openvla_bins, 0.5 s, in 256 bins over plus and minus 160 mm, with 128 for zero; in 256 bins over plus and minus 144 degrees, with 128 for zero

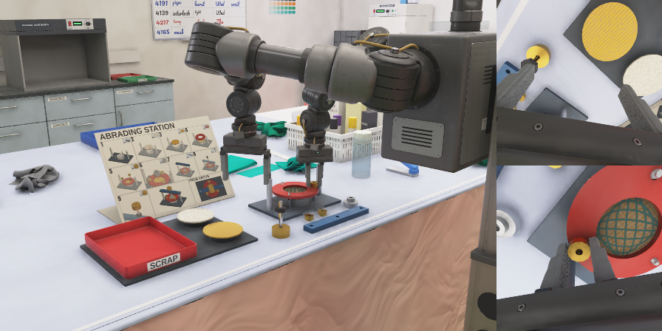R 214 55 1689, 2 96 28, -100 4 -7, 27. L -7 34 1426, 2 96 28, -93 -8 36, 110. Base. Camera 596, -2 -96 -28

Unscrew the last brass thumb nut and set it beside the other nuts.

128 128 128 128 128 128 96 128 128 128 128 128 128 255 128 128 128
